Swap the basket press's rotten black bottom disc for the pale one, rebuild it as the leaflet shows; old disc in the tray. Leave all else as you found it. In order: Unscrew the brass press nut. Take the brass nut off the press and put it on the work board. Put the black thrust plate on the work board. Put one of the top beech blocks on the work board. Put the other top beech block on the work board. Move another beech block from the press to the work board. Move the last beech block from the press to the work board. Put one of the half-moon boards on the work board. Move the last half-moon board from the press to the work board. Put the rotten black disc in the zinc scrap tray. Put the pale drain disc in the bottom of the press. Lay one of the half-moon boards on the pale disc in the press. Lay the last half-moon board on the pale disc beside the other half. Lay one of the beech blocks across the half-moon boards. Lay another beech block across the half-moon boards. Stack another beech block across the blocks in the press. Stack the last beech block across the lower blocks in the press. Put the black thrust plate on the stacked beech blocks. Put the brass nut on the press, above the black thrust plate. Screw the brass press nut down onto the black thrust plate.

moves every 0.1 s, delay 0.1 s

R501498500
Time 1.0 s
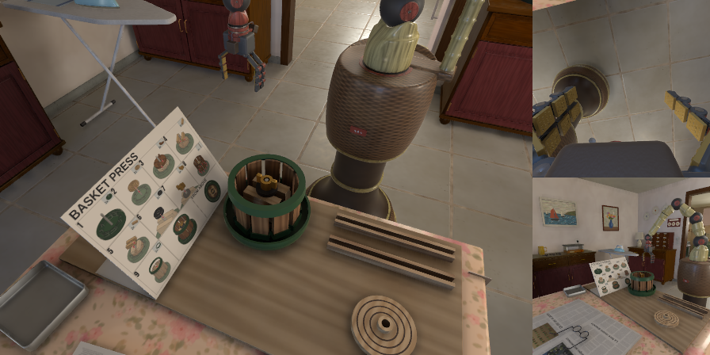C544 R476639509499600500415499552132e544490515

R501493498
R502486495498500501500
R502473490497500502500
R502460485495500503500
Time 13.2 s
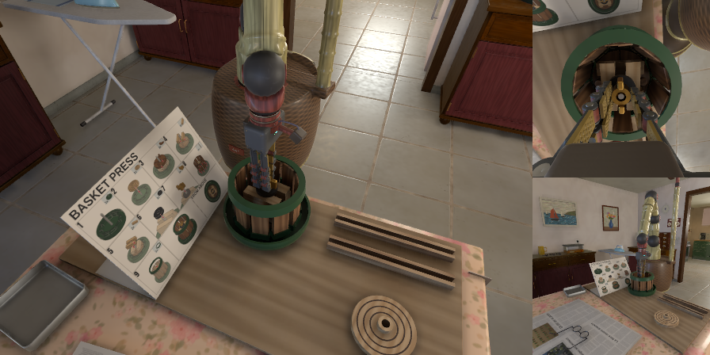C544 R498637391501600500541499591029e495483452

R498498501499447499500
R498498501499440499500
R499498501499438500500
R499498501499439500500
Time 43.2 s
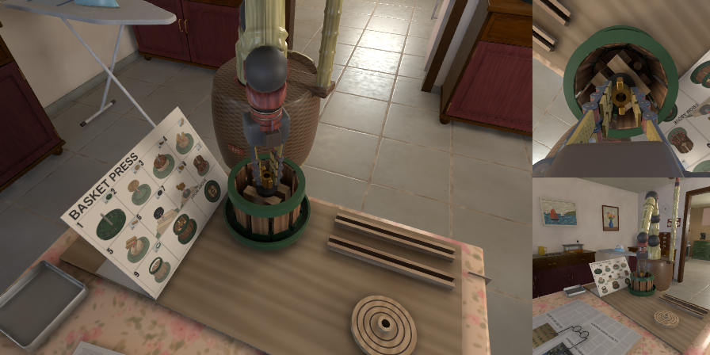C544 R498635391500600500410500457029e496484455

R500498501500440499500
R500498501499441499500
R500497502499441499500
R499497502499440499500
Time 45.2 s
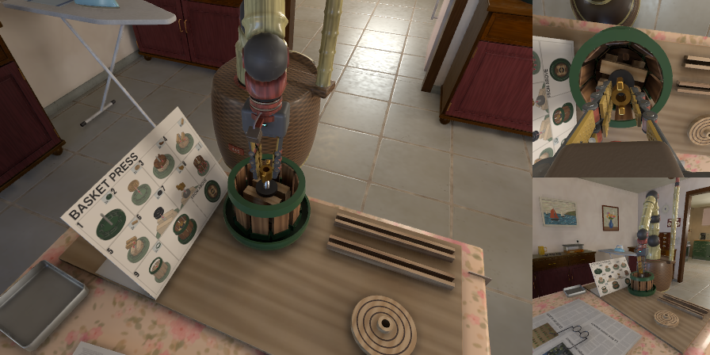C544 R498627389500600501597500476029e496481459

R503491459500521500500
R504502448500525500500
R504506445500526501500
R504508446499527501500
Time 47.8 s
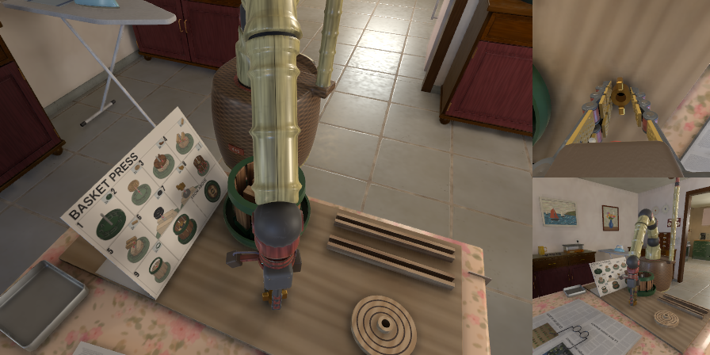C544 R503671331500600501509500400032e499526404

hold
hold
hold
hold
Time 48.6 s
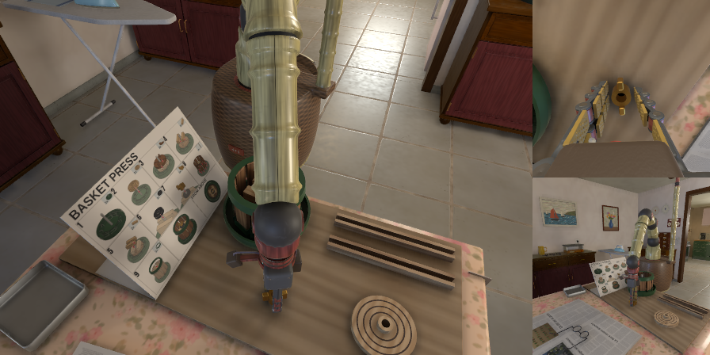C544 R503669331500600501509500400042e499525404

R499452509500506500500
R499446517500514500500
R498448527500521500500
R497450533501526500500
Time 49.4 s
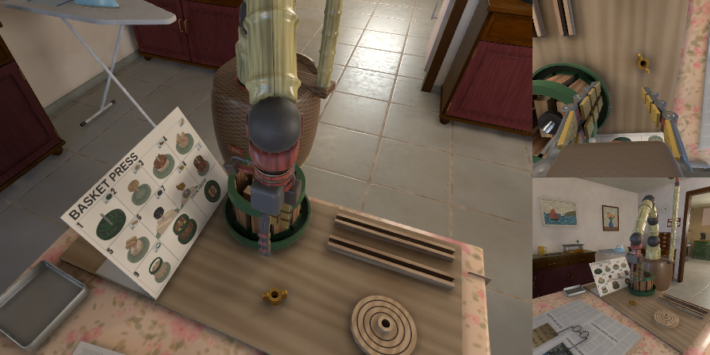C544 R501634350500600499457499409067e497497428

R495489558501530500500
R495498559502529500500
R495500557502528500500
R495501553502526500500
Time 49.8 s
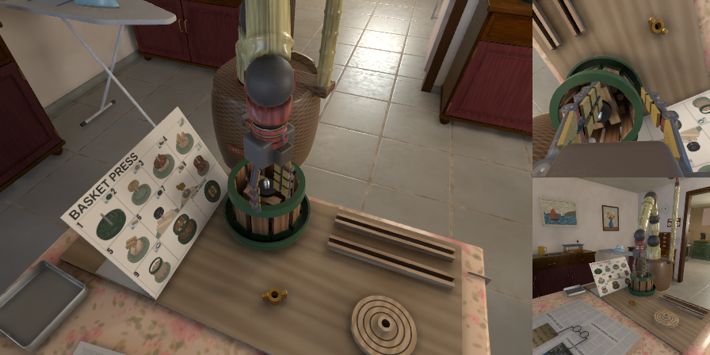C544 R499630373500600500424500434067e496487445

R495500546501522501500
R496499534501516501500
R498499522501510500500
R499499510
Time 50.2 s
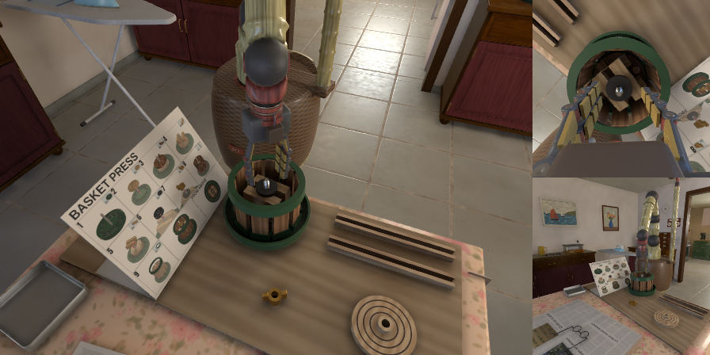C544 R498631390500600500409500459067e496482458

hold
hold
R500507502500500500500
R500515502
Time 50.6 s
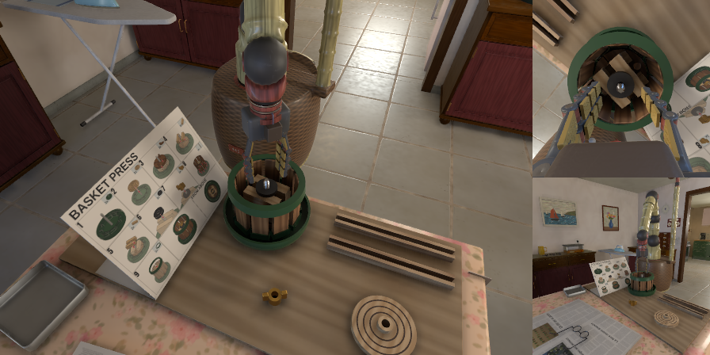C544 R498631390500600501408501460067e496482458

R500523503
R500523501
R500520502
R500513501
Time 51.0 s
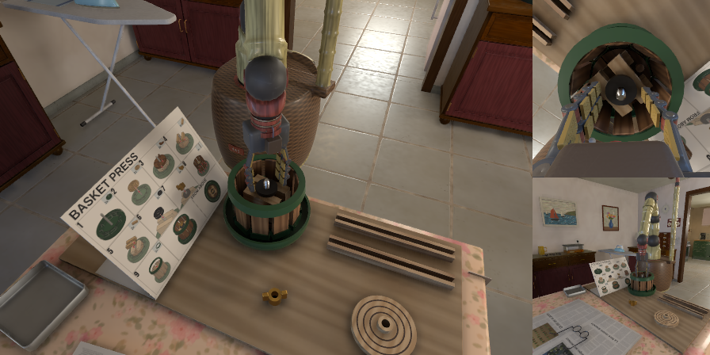C544 R498641390500600501408501460067e496487451

R500506502
hold
hold
R499498501500500500479
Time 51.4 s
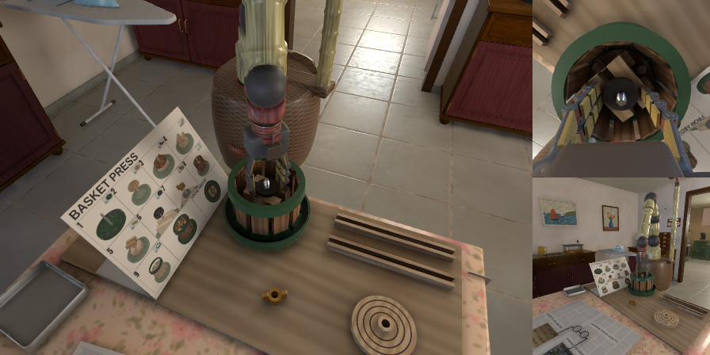C544 R498643391500600501408501460067e496488449

hold
hold
hold
hold
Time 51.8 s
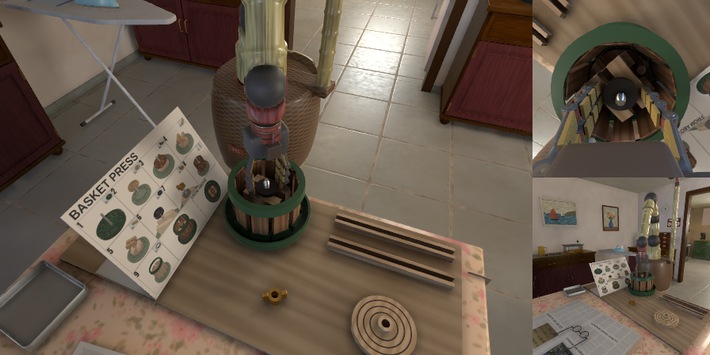C544 R498643390500600501408501460066e496488449

hold
hold
hold
hold
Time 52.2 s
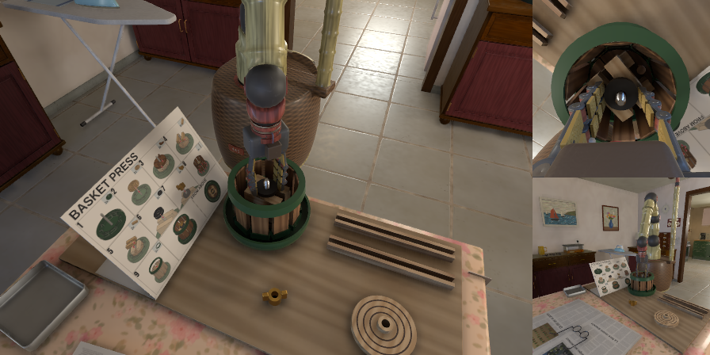C544 R498643390500600501408501460055e496488449

hold
R500492501
R500483501
R500467500
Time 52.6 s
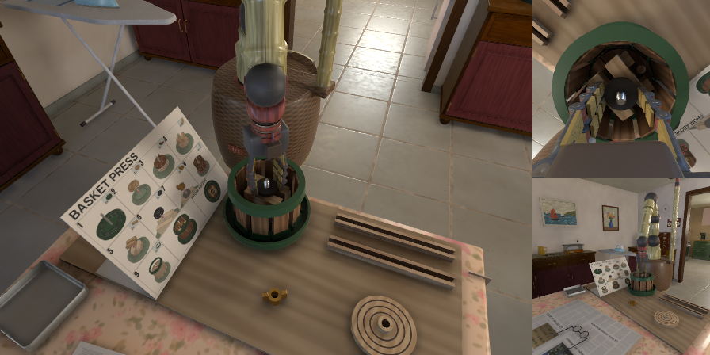C544 R498641390500600501408501460055e496486451

R500457499500501500500
R503458491500505500500
R507468480500509500500
R513485464500515500500
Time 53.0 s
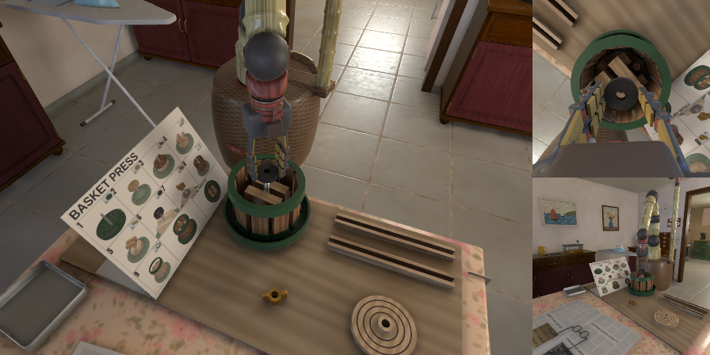C544 R499627389500600501407501464055e496482459

R517498452500520500500
R520506448500522500500
R520506448499523500500
R519509451499524500500
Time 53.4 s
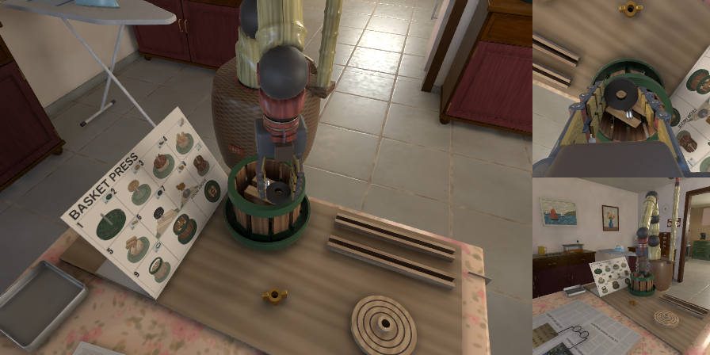C544 R507627366500600502400500495055e499488443

R517515454499526500500
R514530464499527500500
R510543475499526500500
R506552487498525500500
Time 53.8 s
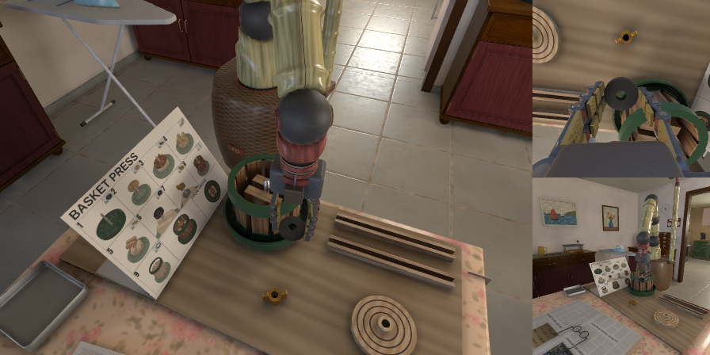C544 R512636351500600502404499526055e502496431

R503554493498522500500
R501554498499517500500
R500551500499511500500
R499543502499506500500
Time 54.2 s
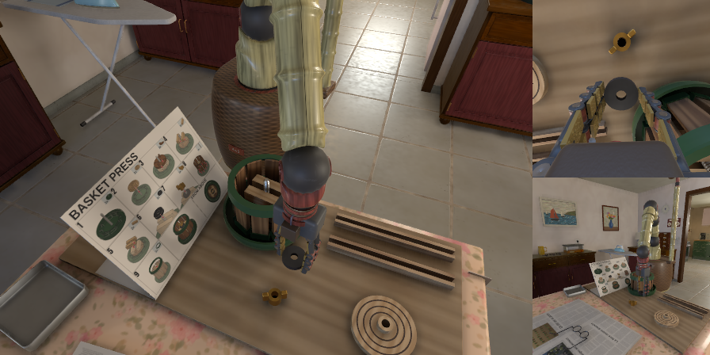C544 R514659348500600502415499552055e504509418

R499532502
R499519502
R499511502499500500514
R499504502
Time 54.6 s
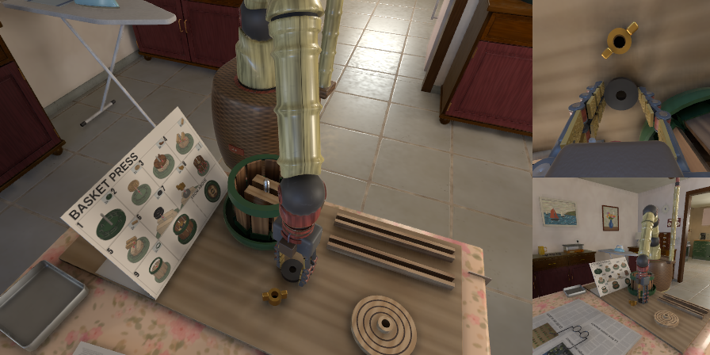C544 R514671348500600501416500555055e505518412

hold
R500500502
hold
hold
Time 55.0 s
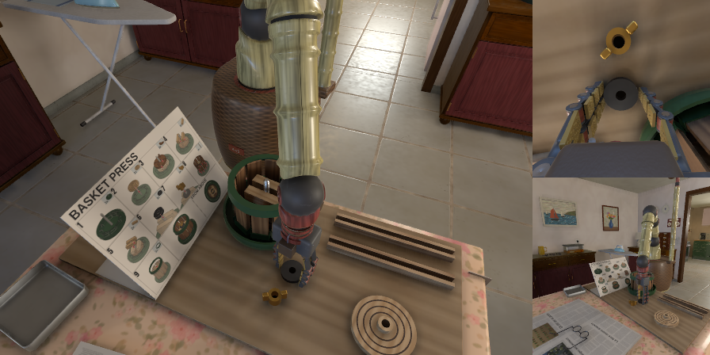C544 R514672348500600501417500555066e505519411

hold
hold
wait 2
R500491501
R500481501500500500463
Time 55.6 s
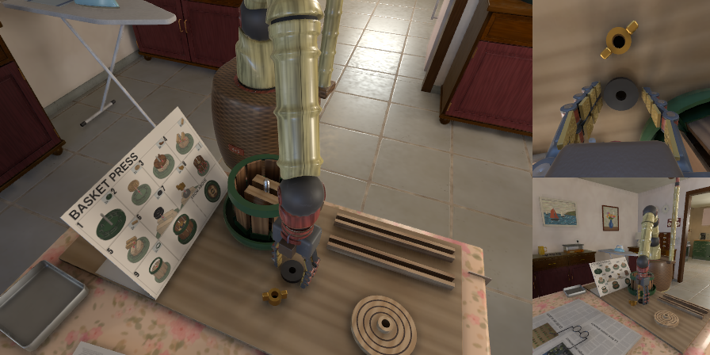C544 R514672348500600501417500555069e505519411

R499464501500503500500
R498452504500507500500
R496443505500517500500
R495443508501526500500
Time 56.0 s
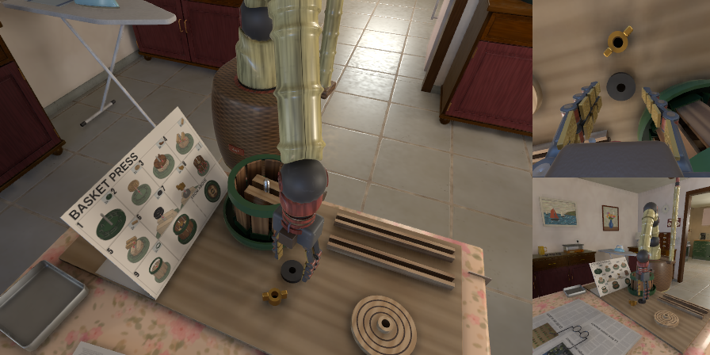C544 R513658348500600500420500560068e504508420

R494444510501532500500
R492448513501534501500
R488457520501536501500
R484468527501536501500
